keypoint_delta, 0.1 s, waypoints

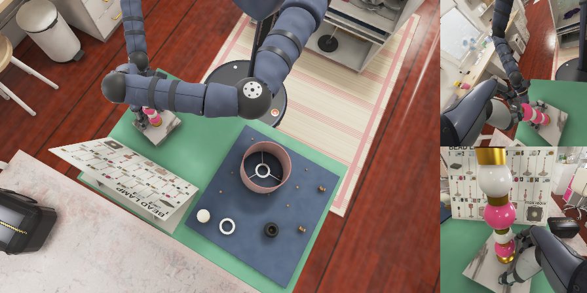R -264 1038 444, 45 81 -37, -64 0 -77, 58, tips 16 -3 125, 15 97 126, 6 43 75, -10 41 66, -22 39 59. L -249 783 434, 0 100 0, 26 0 -97, 19, tips 20 -29 124, 24 -62 125, 6 -63 125, -10 -43 56, -22 -42 51. Base. Camera 1081, 0 95 30, 100 0 0

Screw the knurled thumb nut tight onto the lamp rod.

R501512500487501490506501513t490511500i499497500m500500500r500500500l500500500 L498502497495499513503500486t491466485i497516494m500515493r500500500l501501500 B500500499
